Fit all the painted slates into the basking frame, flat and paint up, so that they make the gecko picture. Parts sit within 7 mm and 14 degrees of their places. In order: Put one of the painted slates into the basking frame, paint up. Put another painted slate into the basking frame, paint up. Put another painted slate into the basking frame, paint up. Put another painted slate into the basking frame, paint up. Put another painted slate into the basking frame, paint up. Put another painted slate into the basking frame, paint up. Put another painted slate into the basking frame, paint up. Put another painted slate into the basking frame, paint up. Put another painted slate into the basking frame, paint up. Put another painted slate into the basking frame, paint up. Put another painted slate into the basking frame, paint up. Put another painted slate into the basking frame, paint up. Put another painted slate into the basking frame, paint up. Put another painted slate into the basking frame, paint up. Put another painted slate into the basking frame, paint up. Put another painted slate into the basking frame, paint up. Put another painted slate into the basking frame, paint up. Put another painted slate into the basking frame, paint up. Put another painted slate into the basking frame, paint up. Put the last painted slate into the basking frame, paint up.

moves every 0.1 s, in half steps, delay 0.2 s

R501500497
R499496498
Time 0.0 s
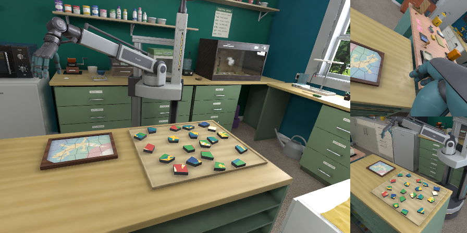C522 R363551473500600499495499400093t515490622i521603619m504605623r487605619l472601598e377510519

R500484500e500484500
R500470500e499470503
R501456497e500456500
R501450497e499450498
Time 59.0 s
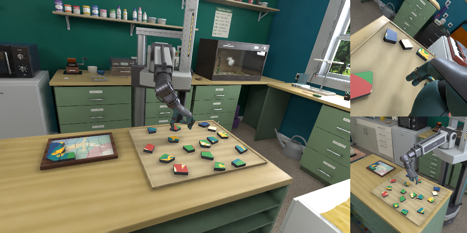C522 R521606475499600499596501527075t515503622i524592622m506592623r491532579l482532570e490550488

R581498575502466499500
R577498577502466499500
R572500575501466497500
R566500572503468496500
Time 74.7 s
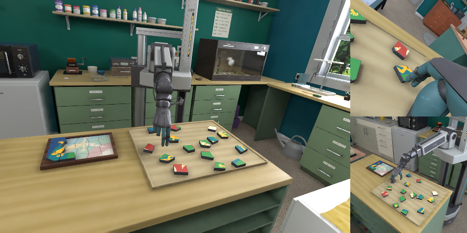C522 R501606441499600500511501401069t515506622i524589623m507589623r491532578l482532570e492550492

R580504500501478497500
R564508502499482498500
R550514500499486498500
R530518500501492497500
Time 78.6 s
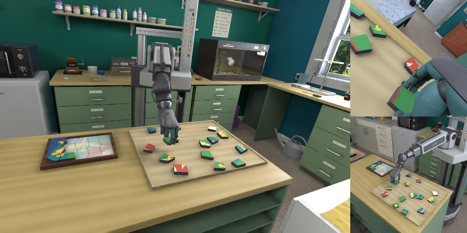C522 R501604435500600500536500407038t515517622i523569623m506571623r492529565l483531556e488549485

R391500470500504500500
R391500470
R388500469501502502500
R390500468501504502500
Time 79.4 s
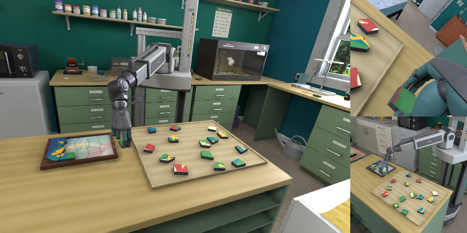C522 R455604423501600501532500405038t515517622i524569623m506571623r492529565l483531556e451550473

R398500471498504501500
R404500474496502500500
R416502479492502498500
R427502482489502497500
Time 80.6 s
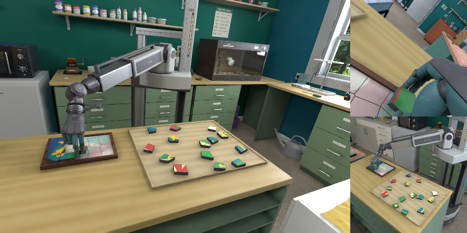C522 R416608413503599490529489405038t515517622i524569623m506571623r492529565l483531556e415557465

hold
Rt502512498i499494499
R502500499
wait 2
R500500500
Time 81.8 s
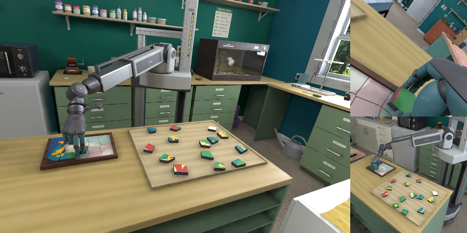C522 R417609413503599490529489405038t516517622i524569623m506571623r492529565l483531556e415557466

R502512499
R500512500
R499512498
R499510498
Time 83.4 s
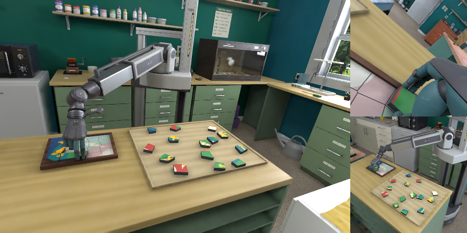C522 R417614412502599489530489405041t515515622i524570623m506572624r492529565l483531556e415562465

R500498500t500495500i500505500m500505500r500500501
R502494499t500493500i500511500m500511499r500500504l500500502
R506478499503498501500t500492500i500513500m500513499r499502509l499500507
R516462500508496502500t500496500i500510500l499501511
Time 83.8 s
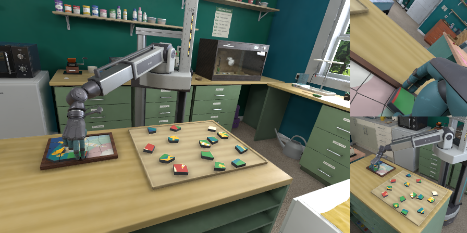C522 R417613412502599489530489405048t515512622i524574623m506576624r492529566l483531557e415561465

R548462501513490502500t500499500m500504500r499502507
R586476504515484503500t500502500r500501503l500501503
R608490506512480505500r500501503l500501502
R616498508508478502500l500501504
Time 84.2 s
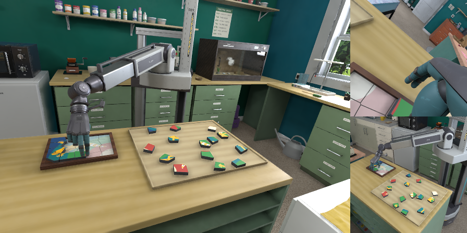C522 R424607413501600495535495406064t515507622i524586623m506587623r491531576l482532567e418555463

R617500507504478500500
R617500507502478499500l500500502
R616500508500476500500l500500501
R616500508499476498500
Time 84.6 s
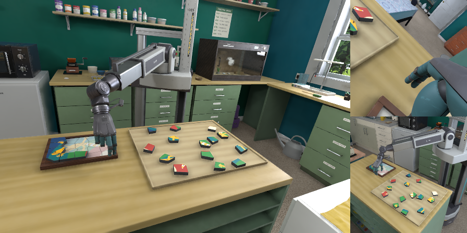C522 R448606414499600500549501413063t515508622i524586623m506587623r491532578l482533570e436552460

R616500508501478497500
R616500508501478497500
R608500508499478498500
R601500507499480498500
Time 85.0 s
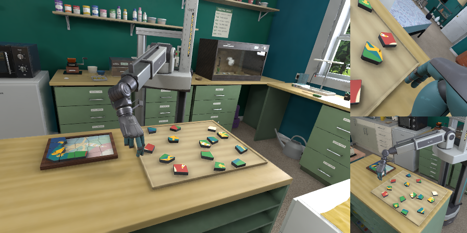C522 R472606416499600500562501422063t515509622i524586623m506587623r491532578l482532570e454552460

R590500506502482499500
R578502506502486499500
R564508504499488498500
R549514503499490498500
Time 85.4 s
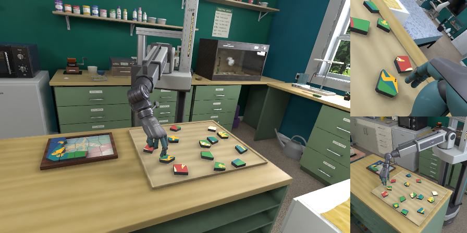C522 R493606418499600500573501431063t515509622i524586623m506587623r491532578l482532570e470552459

R528518501
R512520501
R502514499
R499504498500498500500
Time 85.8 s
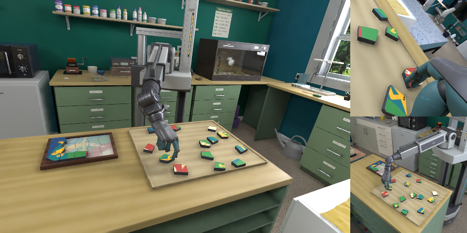C522 R502609418499600500576500435063t515509622i524586623m506587623r491532578l482532570e478554458

R497500499
hold
hold
hold
hold
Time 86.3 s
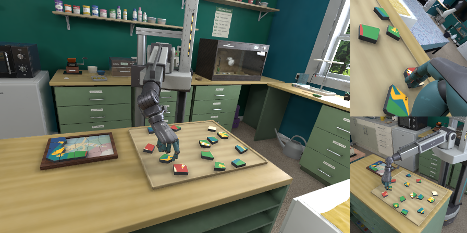C522 R502610418499600500577500436063t515509622i524586623m506587623r491532578l482532570e479555458

R497500499
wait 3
R497514504499494498500t500504500i500497500m500496500
R497526506501488497500t500507500i500493500m500493500
R497528504501490497500t500510500i500490500m500490500
R500518500t500509500i500490500m500490500
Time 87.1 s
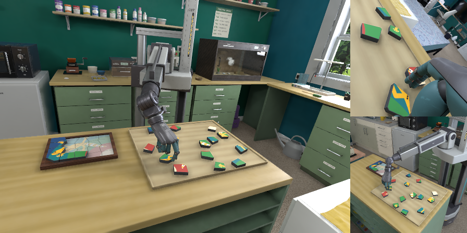C522 R502612419500600500579500438059t515511622i524584623m506585623r491532578l482532570e478556458

R499510498t500507500i500496500m500495500
Rt500494500m500499500
Rt500499499i499497499m500499499r500499498l501500500
Rt501505499i499495500m500496499r500499496l501499496
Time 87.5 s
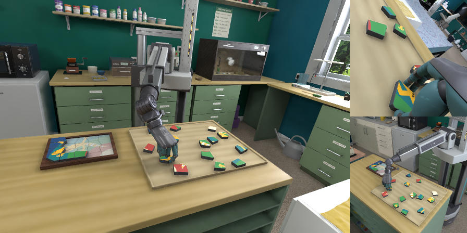C522 R502615419501600500581499441043t515518622i524576623m506575623r491532578l482532570e477560457

Rt501511498i499492499m500493498l502499496
Rr500499496l502499496
Rt501511498i500491499m500493499r500499496l501499496
R498496501r500499496l501499496
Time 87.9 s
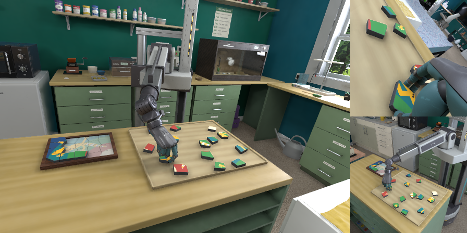C522 R502616419501600500581499441041t515517622i523574623m507572622r491531575l483531566e477560457

R498476501t501512498m499495499r500499496l501499496
R496454500501502502500r500499496l501500496
R478442498501514502500
R459446499501528502500r500499496
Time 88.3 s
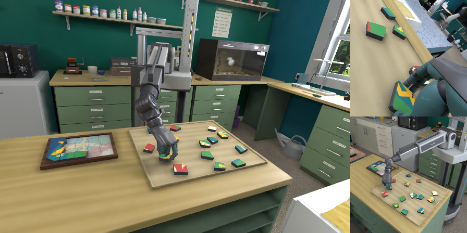C522 R501613419501600500580499441041t515516622i524573623m506571623r492529571l484530561e477559457

R445464500500536500500r500499496l500500498
R441484500500538500500
R441496500498538501500r500500496l500501499
R443498499498540501500
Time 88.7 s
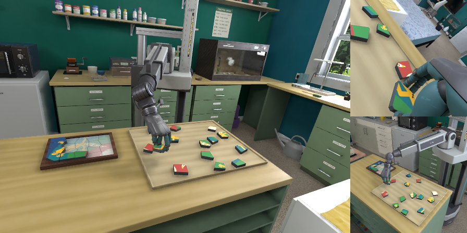C522 R493603419500600500567500426041t515516622i524573623m506571622r492528567l484530558e473550461

R441500500500540500500
R441500500500540500500
R441500500501540502500r500501497
R442500502501538502500
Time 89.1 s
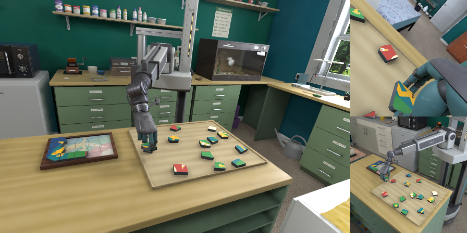C522 R481603420501600500544500410041t515516622i524573623m506571622r492528565l483531556e468549467

R444500501501538502500
R443500499499540503500
R441500500499540503500
R441500500500538500500
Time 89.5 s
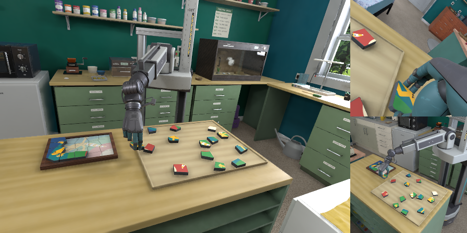C522 R469603420500600501516500401041t515516622i524573623m506571622r492529564l483531556e464549471

R441500500500538500500
R441500500501540502500
R441500500501540502500
R443500499501540502500
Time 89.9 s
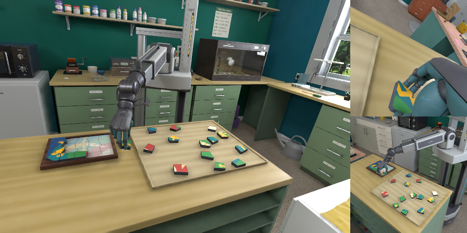C522 R457603420501600500488500401041t515516622i524573623m506571622r492529564l483531556e460549472

R444500501501540502500
R444500501499540503500
R441500500499540503500
R441500500501538502500
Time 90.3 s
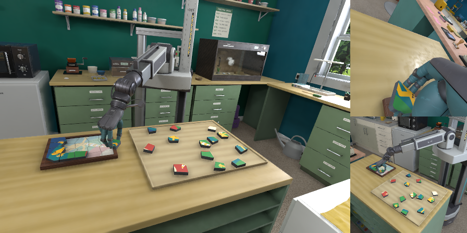C522 R445603420501600500460500408041t515516622i524573623m506571622r492529564l483531556e457549472

R441500500500540500500
R443500499501540502500
R443500499501540502500
R443500499501538502500
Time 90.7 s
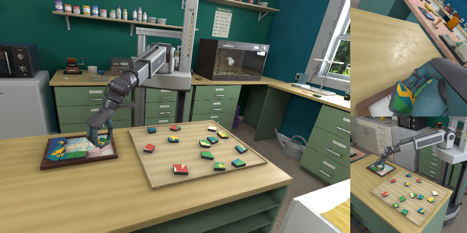C522 R433603421501600499436500423041t515516622i524573623m506571622r492529564l483531556e453549469

R444500501497538504500
R446500502497538506500
R451500501493536513500
R453500500492532518500
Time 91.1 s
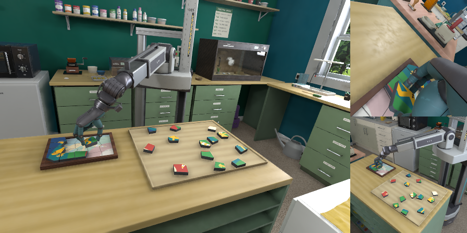C522 R421603421499600499417498444041t515516622i524573623m506571622r492529564l483531556e449549465

R454500500493532520500
R456502499493532522500
R461508498493530522500
R466514500494526519500
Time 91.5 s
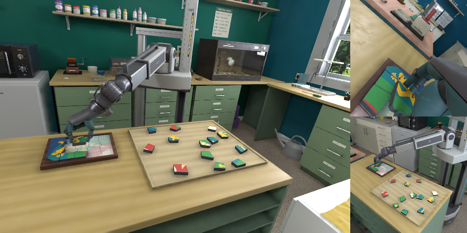C522 R410603421487599495407486466041t515516622i524573623m506571622r492529564l483531556e447553461

R479520500498516513500
R491522500499508507500
R497514499
hold
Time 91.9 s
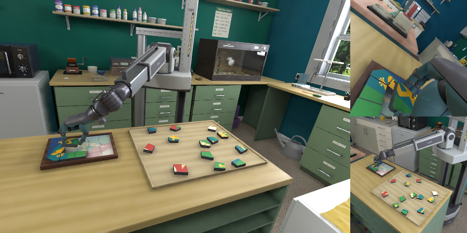C522 R404606421475597495405474481041t515516622i524573623m506571622r492529564l483531556e448559457

hold
R500500500
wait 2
R498502501
R496506502499504498500
R495508503
R496510500
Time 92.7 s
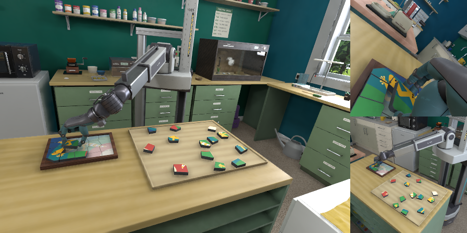C522 R404607421474596495405474482041t515516622i524573623m506571622r492529564l483531556e448561456

R499512498
R500512500
R500512500
R500512500
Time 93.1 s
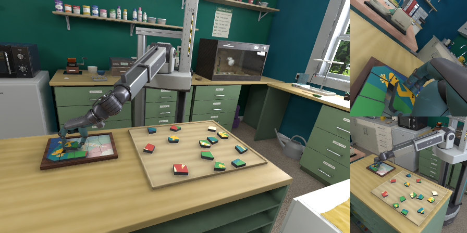C522 R403610422475597495405474484041t515516622i524573623m506571622r492529564l483531556e447563456

R498508496
R496504493
R494502489
R495502487
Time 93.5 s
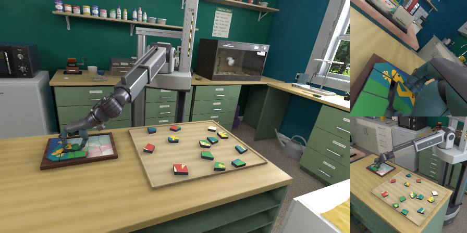C522 R403612422475597495405474484041t515516622i524573623m506571622r492529564l483531556e447565456

R496500488
hold
hold
Rt500512498i498492499m501496499
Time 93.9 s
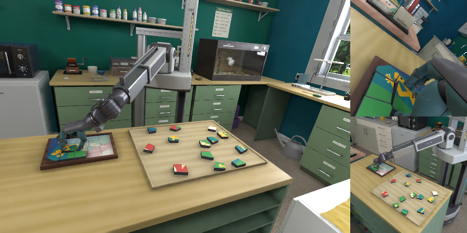C522 R402612419475597495405474484041t515516622i524572623m506571622r492529564l483531556e446565454

hold
hold
hold
R500500500
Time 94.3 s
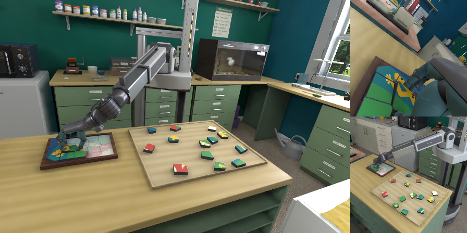C522 R402612419475597495405474484041t514516622i523572623m507571622r492529564l483531556e446565454

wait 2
R499502498499502498500t501507499i500496499m500498499r500500499
Rt500501500i500499500m500499500r500500499l500500501
R499502498t500499500i500501500m500501500r499500500l499500500
Rr499500500l501500500
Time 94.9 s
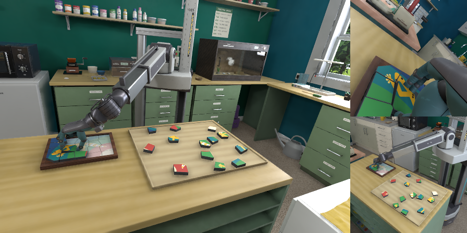C522 R402613419475597495404475485041t514516622i523573623m507572622r492529564l483531556e446565454

Rt500499500i500501500m500501500r500500499l501500500
Ri500501500m500501500r501500500
R500498500t500495500i500504500m500504500
R502494499502500499500t501493500i500509500m500509500r500501505l500500502
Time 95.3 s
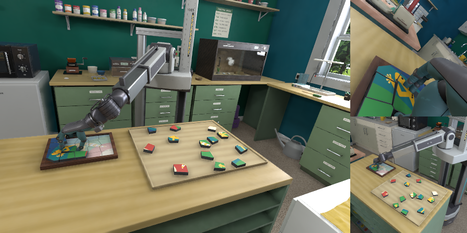C522 R402613419475597495404475485044t514514622i523574623m507573623r492529564l483531556e446565454

R504478500503502496500t501496500m499509500r499501506l499500507
R514464501502502492500t501500500l499500511
R543466509502506487500t500503500r499501508l499501508
R575478517504512482500t500503500r500501507
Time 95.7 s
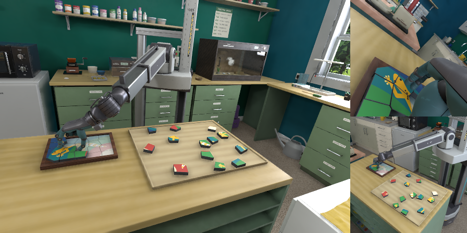C522 R403610419477597496404477485059t515509622i523582623m507582623r492530569l482531560e446563453

R597490521504514478500l501500504
R605498523503516476500r500501502l500501505
R608500524502516478500
R608500524502516483500r500500501l500501502
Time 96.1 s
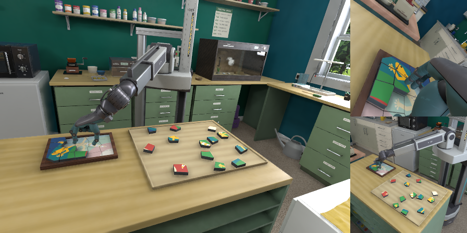C522 R420606423490599499401490492057t515512622i523583623m506583623r492531577l482532568e454555454

R608502524502516490500
R610502523502516495500
R612502522501516497500
R610500523501516497500
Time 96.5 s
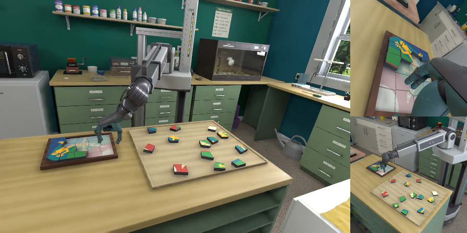C522 R443606428499600499400499504056t515512622i523583623m506583623r492531578l482532570e470552455

R604502524502516499500
R595502521502514499500
R584502516502512499500
R574504515500510500500
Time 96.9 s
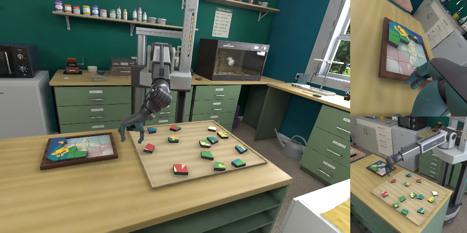C522 R465606433500600500401500515056t515512622i523583623m506583623r492531579l482532570e489552457

R557510513500508500500
R543516509501506497500
R525520505501504497500
R510522502
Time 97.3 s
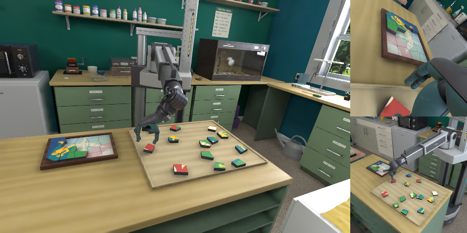C522 R479607436499600500402499521056t515512622i523583623m506583623r492531579l482532570e502553458

R502514499
hold
hold
hold
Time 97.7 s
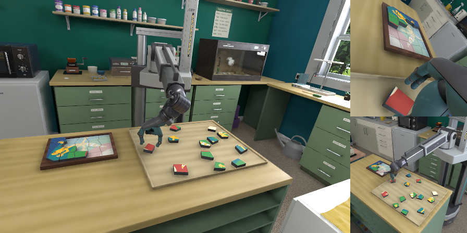C522 R482610436500600500403500522056t515512622i523583623m506583623r492531579l482532570e505556458

hold
R497500499
hold
R497500499
hold
R497500499
hold
R497502499t500502500m500498500
R496516502500502500500t500505500i500496500m500495500
R497528504500504500500t500508500i500493500m500492500
R497528504t500510500i500490500m500490500
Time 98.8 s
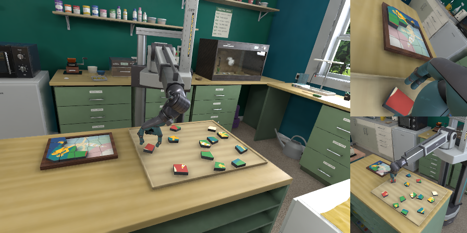C522 R482611436500600500403500523055t515513622i523583623m506582623r492531579l482532570e505556458

R498520501t500508500i500490500m500495500
Rt500501500i500495500m500495500
Rt500494500m500499500
R499502498t500499499i500497499m500497499r500500498l501500499
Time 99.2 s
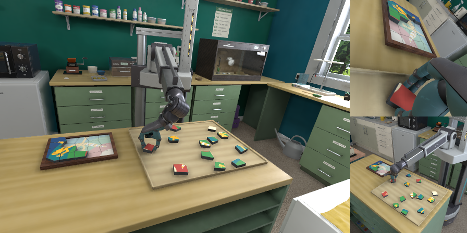C522 R482616437500600500403500524037t515521622i523573623m506573623r492531579l482532570e505560458

Rt501506498i500494499m500496499r500499496l501499496
Rt501513497i500491499m500491498r500499496l502499496
Rr500499496l502499496
Ri499492499r500499496l501499496
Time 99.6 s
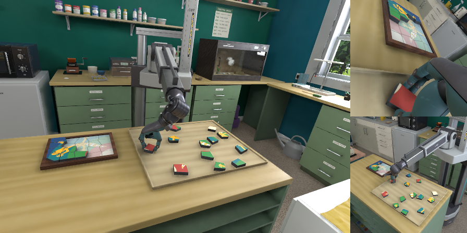C522 R482616437500600500403500524036t515520622i524570623m506570622r492531576l482532568e505560458

R498496501m500494499r500499496l501499496
R497476499r500499496l501499496
R496454497500498500500r500499496l501500496
R486444494500486500500r500499496
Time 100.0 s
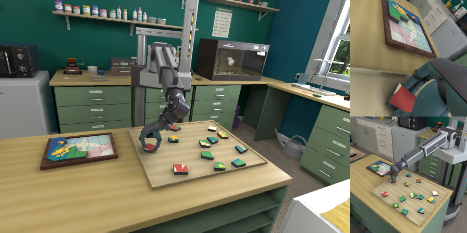C522 R482615437500600500403500524035t515519622i524569623m506569623r492529572l484530563e505560458

R475450491500472500500r500499496l500500498
R468468487500464500500r500499496l500500498
R467486488500460500500
R467498488500460500500
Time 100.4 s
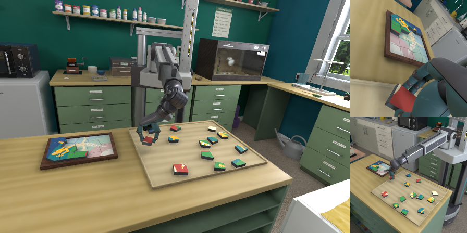C522 R478605436500600500401500511035t515519622i524569623m507569623r492528568l484530558e502552460

R466500487500460500500r500501497l500501500
R466500487500460500500
R467500488500460500500
R467500488500460500500
